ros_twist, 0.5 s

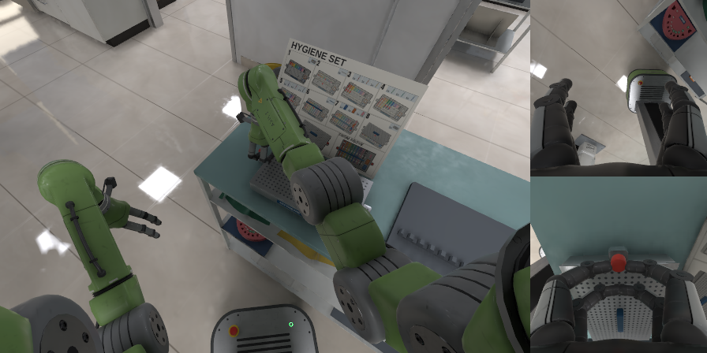R 582 -61 922, -7 -9 -99, 79 -61 0, 14, tips 19 -14 131, 18 15 131, -18 6 130, -18 -4 130. L 381 335 903, 0 0 -100, 0 -100 0, 126, tips 18 74 147, 18 -74 147, -18 -74 147, -18 74 147. Base. Head -6 57. Camera 103 -6 1555, 54 -5 -84, -10 -100 0

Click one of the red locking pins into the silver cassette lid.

right_twist: {linear: {x: -0.003, y: -0.004, z: -0.004}, angular: {x: 0.08, y: -0.04, z: 0.00}}
right_gripper: {position: 0.000}
right_thumb: {thumb_x: 0.000, thumb_y: 0.000, thumb_z: 0.000}
right_index: {index_x: 0.000, index_y: 0.000, index_z: 0.000}
right_middle: {middle_x: 0.000, middle_y: 0.000, middle_z: 0.000}
right_ring: {ring_x: 0.000, ring_y: 0.000, ring_z: 0.000}
left_twist: {linear: {x: 0.000, y: 0.000, z: 0.000}, angular: {x: 0.00, y: 0.00, z: 0.00}}
left_gripper: {position: 0.126}
left_thumb: {thumb_x: 0.000, thumb_y: 0.000, thumb_z: 0.000}
left_index: {index_x: 0.000, index_y: 0.000, index_z: 0.000}
left_middle: {middle_x: 0.000, middle_y: 0.000, middle_z: 0.000}
left_ring: {ring_x: 0.000, ring_y: 0.000, ring_z: 0.000}
cmd_vel: {linear: {x: 0.000, y: 0.000}, angular: {z: 0.000}}
head: {pan: 0.00, tilt: 0.00}
